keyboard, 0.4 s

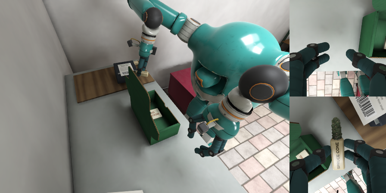R -22 389 572, -23 97 -5, 19 10 98, 20, tips 0 -19 145, 12 18 147, -12 18 147. L 155 395 212, -27 96 2, -42 -14 90, 29, tips 0 23 145, 12 -23 146, -12 -22 146. Base. Camera 530, 0 70 72, 100 0 0

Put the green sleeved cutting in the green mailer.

R> d37 f1 s92 k1 q16 j1 x15 L> x1
